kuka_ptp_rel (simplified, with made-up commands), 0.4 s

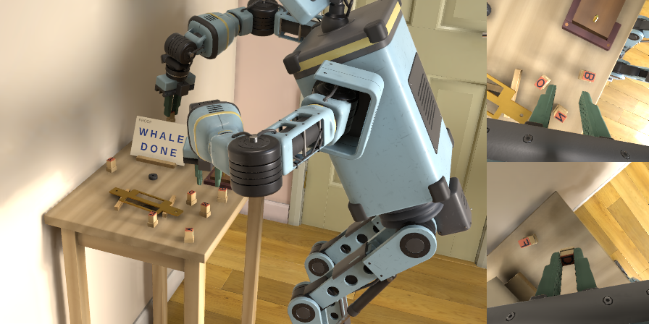R joints 126 14 -103 80 -93 80 -86, 594 -60 87, 18 -8 -98, -47 -88 -2, 18. L joints 126 81 -105 139 -89 68 -22, 348 273 76, 6 -29 -95, -98 -19 -1, 34. Torso joints 377. Base. Camera -129 1587 863, 25 -85 -46, -95 -31 5

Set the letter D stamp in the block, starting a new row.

R: PTP_REL {A1 0.75, A2 2.55, A3 -0.07, A4 22.75, A5 -6.97, A6 -0.63, A7 42.65}
R: GRIP(11.8)
L: PTP_REL {A1 -2.71, A2 16.19, A3 1.67, A4 -8.19, A5 4.00, A6 3.00, A7 -20.09}
SET_torso({t1 8.8})
